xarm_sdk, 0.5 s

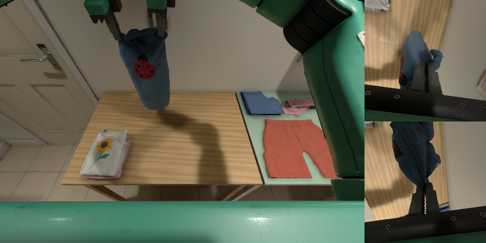R 651 68 487, 24 5 -97, 97 -1 24, 4. L 654 214 473, 23 -3 -97, 97 -3 23, 4. Base. Head 0 53. Camera 131 2 692, 60 0 -80, 0 -100 0
right.set_servo_cartesian([651.2, 68.3, 486.7, 166.0, -2.7, 90.2])
right.set_gripper_position(33)
left.set_servo_cartesian([653.7, 213.6, 472.8, 166.4, 1.2, 88.1])
left.set_gripper_position(30)
base.move(0.0, 0.0, 0.0)
head.move(-0.1, 52.8)

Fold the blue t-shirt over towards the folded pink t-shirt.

right.set_servo_cartesian([651.0, 67.8, 486.8, 166.0, -2.7, 90.3])
right.set_gripper_position(0)
left.set_servo_cartesian([653.9, 213.3, 472.6, 166.0, 1.2, 88.5])
left.set_gripper_position(16)
base.move(0.0, 0.5, 0.0)
head.move(-0.2, 52.8)
